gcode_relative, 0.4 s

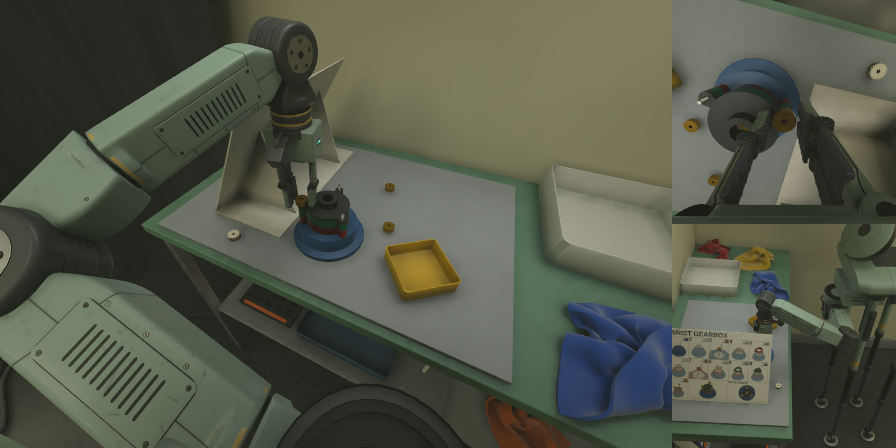R 602 217 128, 0 0 -100, -8 100 0, 31. Base. Head 18 45. Camera 233 25 458, 67 22 -71, 31 -95 0

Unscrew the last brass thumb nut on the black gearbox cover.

G91 G1 X0.1 Y-0.2 Z0.3 A-0.1 B-0.1 C7.5 S20.7
